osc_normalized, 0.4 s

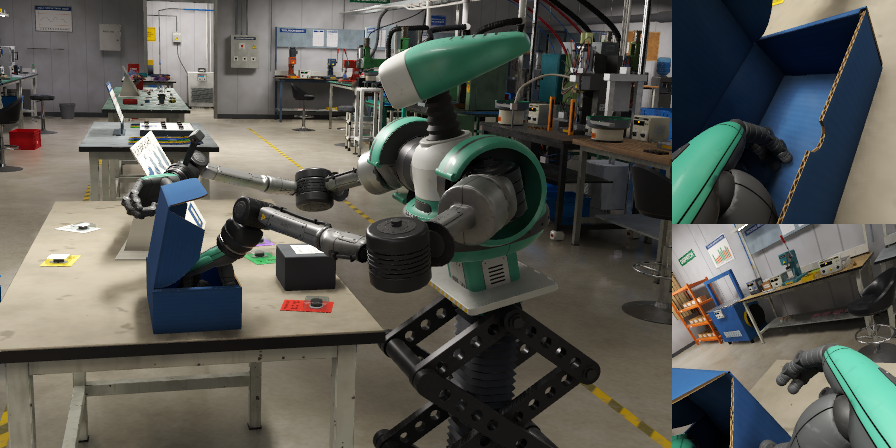R 641 -147 169, -5 88 -47, 97 15 17, 55, tips 14 13 124, 24 83 125, 6 83 125, -10 40 66, -21 39 60. L 553 34 17, 1 1 -100, -79 62 0, 53, tips 15 -12 124, 24 -80 125, 6 -81 125, -10 -40 66, -22 -39 59. Base. Camera 705 1524 494, -25 -95 -20, -97 25 3

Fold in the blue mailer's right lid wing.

[0.051, 0.246, 0.009, -0.038, 0.199, -0.009, -0.25, 0.004, -0.007, -0.003, 0.000, 0.000, 0.000, 0.000, 0.000, 0.000, 0.000, 0.000, 0.000, 0.000, 0.000, 0.000, 0.000, 0.000, 0.000, 0.000, 0.000, 0.000, 0.24, 0.000, 0.000, 0.000, 0.000, 0.000, 0.000, 0.000, -0.014, 0.000, 0.000, 0.000, 0.000, 0.000, 0.000, 0.000, 0.000, 0.000, 0.000]
